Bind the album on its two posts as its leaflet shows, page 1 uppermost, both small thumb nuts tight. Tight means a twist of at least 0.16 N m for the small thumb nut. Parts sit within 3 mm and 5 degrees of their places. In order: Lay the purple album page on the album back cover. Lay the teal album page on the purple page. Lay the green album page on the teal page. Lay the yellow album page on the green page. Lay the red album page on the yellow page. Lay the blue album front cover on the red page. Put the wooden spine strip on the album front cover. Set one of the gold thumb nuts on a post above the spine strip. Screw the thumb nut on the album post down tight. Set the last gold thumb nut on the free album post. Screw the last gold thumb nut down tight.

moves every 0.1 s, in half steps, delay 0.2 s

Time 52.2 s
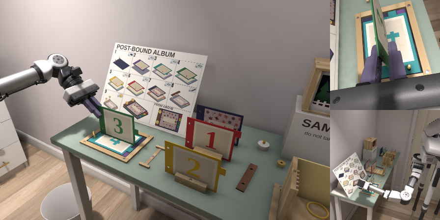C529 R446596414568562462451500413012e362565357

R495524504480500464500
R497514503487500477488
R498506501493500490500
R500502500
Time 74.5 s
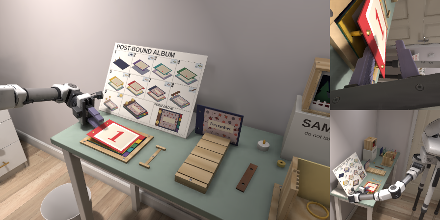C529 R444607415569523432520403488032e378562374

R486500508
R496502501
R503502497
R507500496
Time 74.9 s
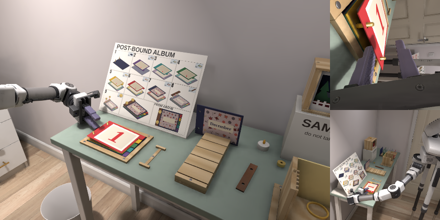C529 R440607418569523432520403488032e379562375

R505498496
R502496499
R497488503
R495480504
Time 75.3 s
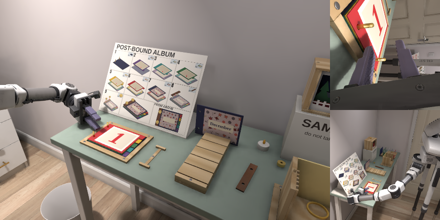C529 R441607417569523432520403488032e378562374

R494484502
hold
R500500500
hold
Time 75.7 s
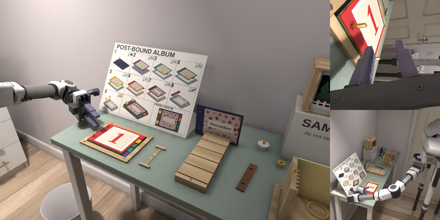C529 R440604417569523432520403488032e377561374

hold
hold
R501476498510504491494
R510454493522510483500
R534438474538520487500
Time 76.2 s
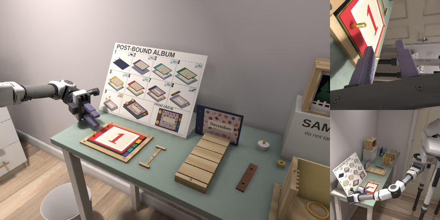C529 R440604417569523432520403488032e377561374

R562440456547530497500
R585444447553534504500e492426508
R594452451552534506500e506426515
R600462464552534506500e526432526
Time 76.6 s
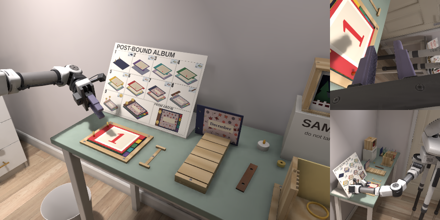C529 R449592411560537429510409460026e374554373

R608472478549532505500e548444539
R617482496548532501500e569452547
R624490507545530498500
R626494513545530496500
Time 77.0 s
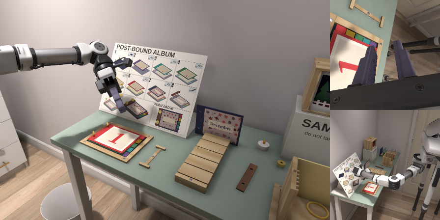C529 R469585405542564435500429430026e378541378

R627496515545528498500
R628496519545528498500
R630494518545530498500
R630494518545530496500
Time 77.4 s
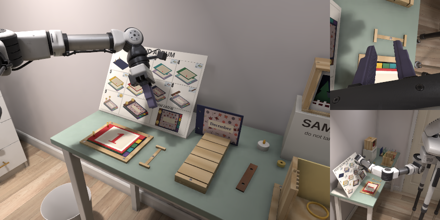C529 R494584407531581450482454413026e396534388

R630494518545528496500
R624494520543528496500
R614494520541526497500
R587496515532518497500
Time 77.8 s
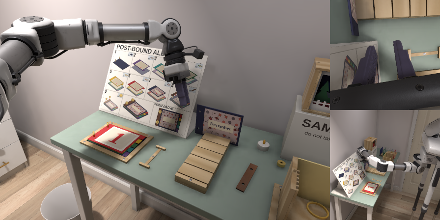C529 R520582411524593471462482409026e419527393

R557498511520512498500
R527498507510506499500
hold
hold
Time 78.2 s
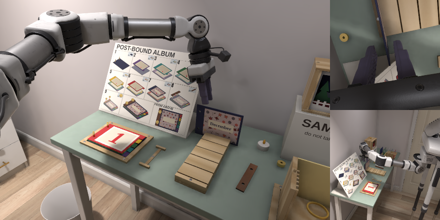C529 R537581413523596486451499413026e436524393

hold
R500506500e502494499
R504514499
R507526496
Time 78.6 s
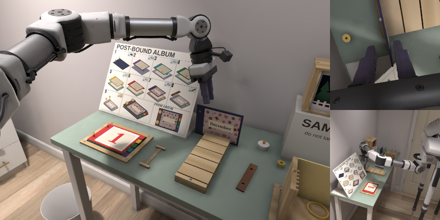C529 R537581413523597487450500413026e437523393

R511536495
R510542493
R511540495
R509530495
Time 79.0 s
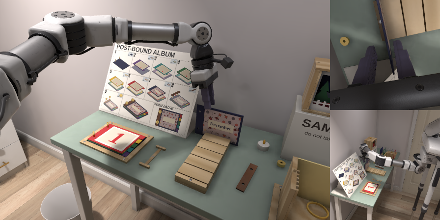C529 R538586413523597487450500413026e438525393

R507518496500498500474
R502508499
hold
hold
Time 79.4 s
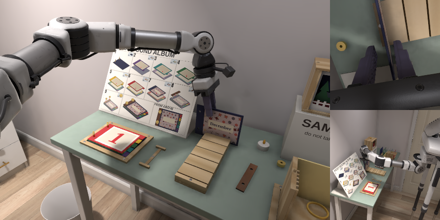C529 R540592412523597487451500413026e440528393

R500500500
hold
R500498500
R500488500
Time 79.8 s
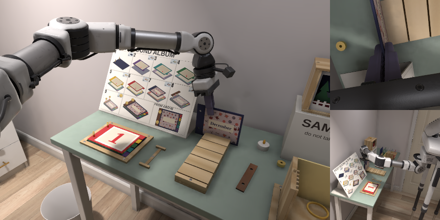C529 R540592412523597487451500413003e440528393

R500472500
R500444500
R500418500
R498392501
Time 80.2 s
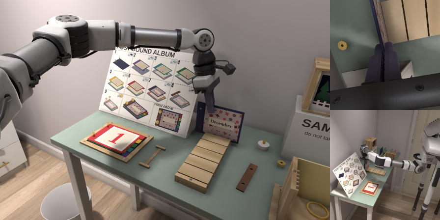C529 R540589412522597487451500413002e440527393

R494382500
R477392498
R455414494
R422444488
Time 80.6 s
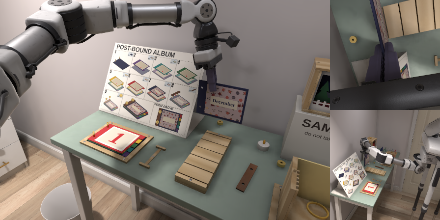C529 R540570412523597487451500413002e439518391

R398470485
R379488482
R372496480
R369502478
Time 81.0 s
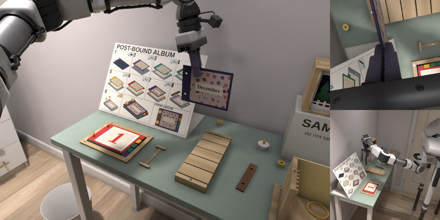C529 R523557409523597488451501413002e426510390

R370508482e380498463
R374522487
R378536494
R386554501
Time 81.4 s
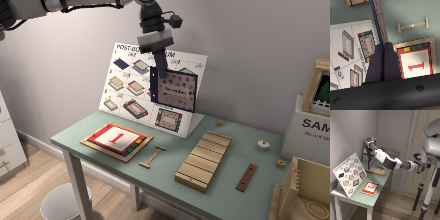C529 R497558406523597488451500413002e401510384

R390568508
R393576511
R396578514
R404574514
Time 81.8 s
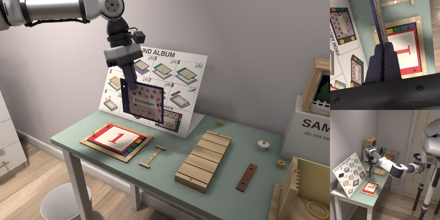C529 R477567406523597487451500413002e381515376

R417568515
R444552514
R466536512
R486518508
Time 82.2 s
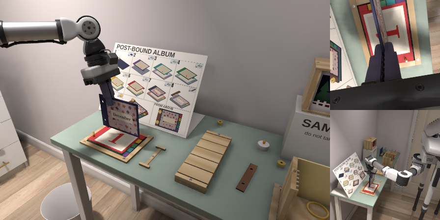C529 R456583409522597487451500413002e367525367

hold
hold
hold
R500508500
R499516498
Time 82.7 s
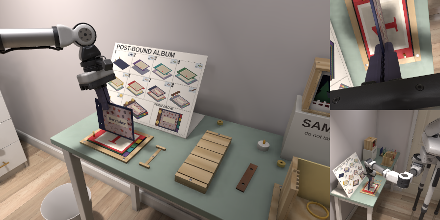C529 R453587411522597487451499413002e365527366

R499520498
R499518498502500499510
R500512500
hold
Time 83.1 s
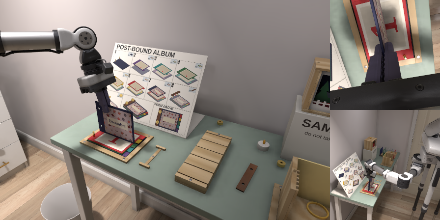C529 R453589410522597487451499413002e365528366

R500502500
hold
hold
R500500500498500499500
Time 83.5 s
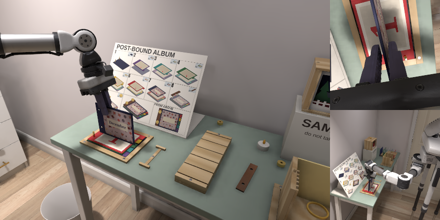C529 R453591410522597488451500413012e365529366

R498502501495500491500
R497506503491500484500
R491510507483500469500
R488514508475500455500
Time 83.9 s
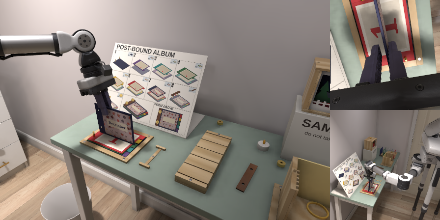C529 R453591410526596486451500413012e364530365

R484518511470500444500
R484518511467500441500
R484518511467500441500
R484518511467500441500
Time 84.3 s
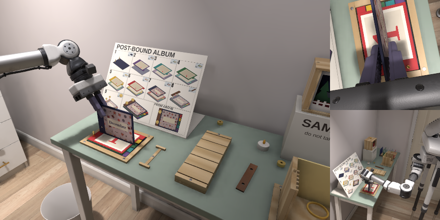C529 R450594412553579470451500413012e360546360

R484518511467500443500
R486518510471500448500
R490514507479500460500
R493508504487500475488
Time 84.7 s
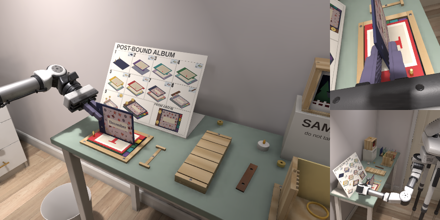C529 R447598414579543456451500413012e363568357

R498502501492500488500
R500500500
hold
hold
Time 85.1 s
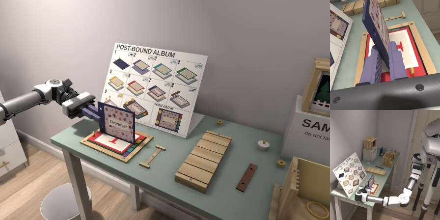C529 R445600415584526453451500413012e367577356

hold
R500498500498500501500
R501486502486500508500
R502474506470500519500e499460527
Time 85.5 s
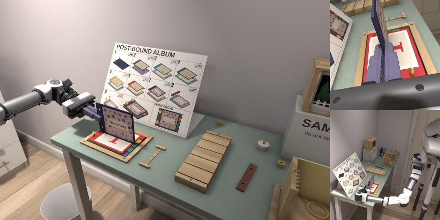C529 R445600415584526453451500413002e367577356

R502478506459500530500
R501492502452498538500
R500502500449496541500
R500504500449494541500
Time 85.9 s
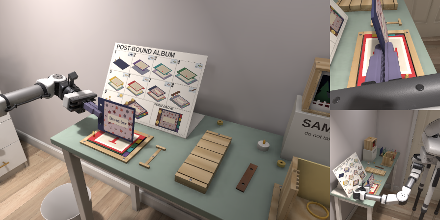C529 R446596415580527447453474415002e367571360

R500506500449494541500
R500506500449494541500
R498510501447494542500
R496512501447494542500e522470527
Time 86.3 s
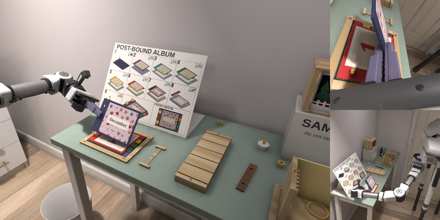C529 R446597415575530440470435430002e369564366

R496516501449492539500
R496520501448490537500
R494524502449490535500
R494522502453490534500
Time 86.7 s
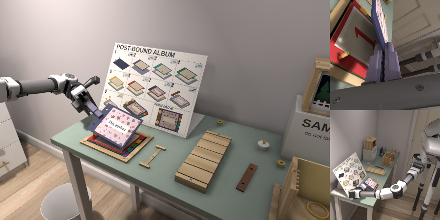C529 R445599416570527434495409458002e373558372

R496518501466492526500
R498510501478494517500
R498506501490498507500
R500502500
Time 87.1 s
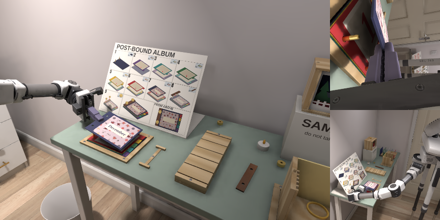C529 R444603416569522431517403486002e377559375

R500500500498500501500
hold
hold
R500502500
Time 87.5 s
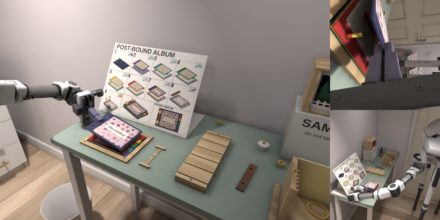C529 R444604416569521431519402489002e378559375

R502506499
R501510498502500499500
R501512498
R499510498
R502508499501500502533
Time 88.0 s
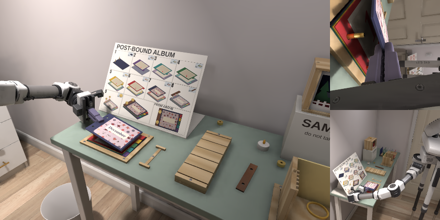C529 R444605416569521431519402489002e378559375

hold
hold
hold
hold
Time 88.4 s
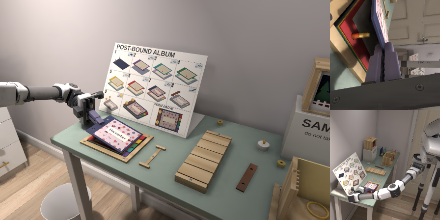C529 R444606416569522431520403488002e378560375

hold
hold
hold
R498500501
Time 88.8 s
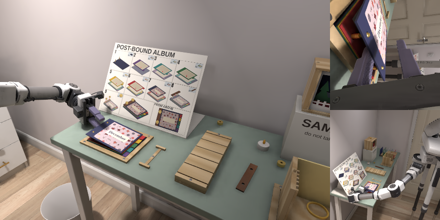C529 R444606416569522431520403488035e378560375

R491500505
R482500509
R477500513
R477500513
R484500511
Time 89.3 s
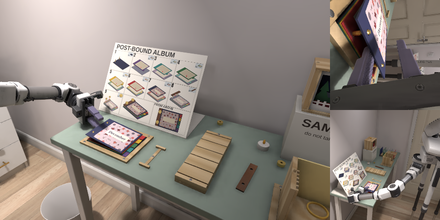C529 R443606416569522431520403488035e379560375

R495500504
R506500498
R509500495
hold
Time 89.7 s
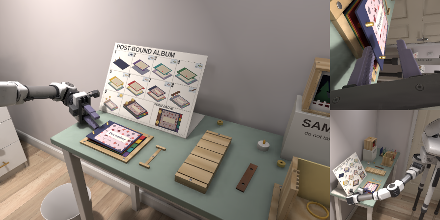C529 R439606418569522431520403488035e380560376

R501496498
R496488501
R493480504
R495484504
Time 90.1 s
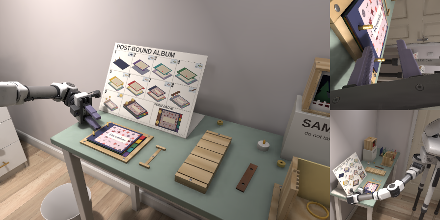C529 R441606418569522431520403488035e379560376

hold
hold
hold
R501486498506502498500e494482500
